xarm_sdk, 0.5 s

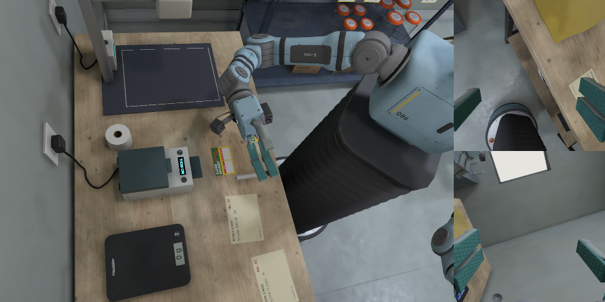R 483 -272 1292, 64 75 16, 10 -29 95, 120. L 566 206 1070, 30 -15 -94, 27 -93 24, 120. Camera 755 -302 1800, -43 -10 -90, -54 82 17
right.set_servo_cartesian([483.4, -272.3, 1291.9, 80.5, -15.1, 142.1])
right.set_gripper_position(850)
left.set_servo_cartesian([565.7, 205.7, 1069.9, 165.8, -14.1, 19.6])
left.set_gripper_position(850)

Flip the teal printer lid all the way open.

right.set_servo_cartesian([546.6, -395.2, 1289.0, 36.8, -58.7, 135.9])
left.set_servo_cartesian([565.2, 205.7, 1070.2, 165.8, -14.1, 19.6])
